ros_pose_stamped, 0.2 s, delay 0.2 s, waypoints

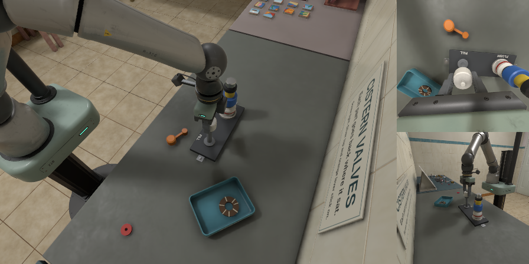R 537 299 126, 0 0 -100, -18 98 0, 41. Camera 712 -33 646, -30 46 -83, 87 49 -4
pose: {position: {x: 0.5371, y: 0.2994, z: 0.1259}, orientation: {x: -0.088, y: 0.996, z: 0.001, w: 0.000}}
gripper: {position: 0.0414}

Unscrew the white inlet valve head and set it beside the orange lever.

pose: {position: {x: 0.5371, y: 0.2996, z: 0.1291}, orientation: {x: -0.086, y: 0.996, z: 0.001, w: 0.001}}
gripper: {position: 0.0504}
